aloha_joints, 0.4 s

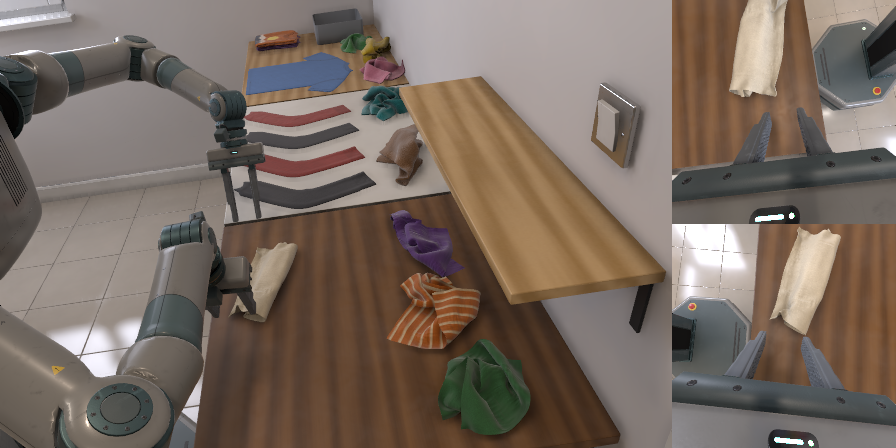R joints 66 36 -90 127 -117 65 7, 445 -18 832, 4 42 -90, 100 -9 1, 60. L joints 60 72 -80 120 -90 61 -48, 457 308 832, 1 -41 -91, -100 0 -1, 44. Torso joints 709. Base. Camera 643 -810 1528, 2 83 -56, 99 -10 -11
[1.039, 1.259, -1.390, 2.091, -1.568, 1.061, -0.839, 0.34, 1.160, 0.632, -1.572, 2.217, -2.040, 1.137, 0.116, 0.47, 0.709, 0.000, 0.000, 0.000]

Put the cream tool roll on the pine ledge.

[1.141, 1.013, -1.442, 2.150, -1.788, 1.243, -0.573, 0.52, 1.166, 0.713, -1.549, 2.231, -2.031, 1.130, 0.149, 0.37, 0.709, 0.000, 0.000, 0.000]
